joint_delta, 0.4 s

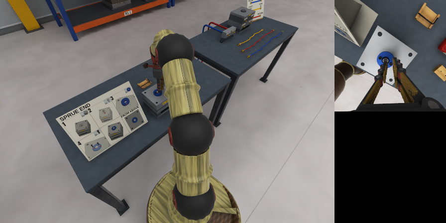R joints 38 30 24 70 0 55 113, 574 -418 168, 0 0 -100, 49 -87 0, 16. Torso joints 244. Camera 28 129 909, 41 -46 -79, -75 -66 0

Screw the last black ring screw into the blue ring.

R500492497502500506385501
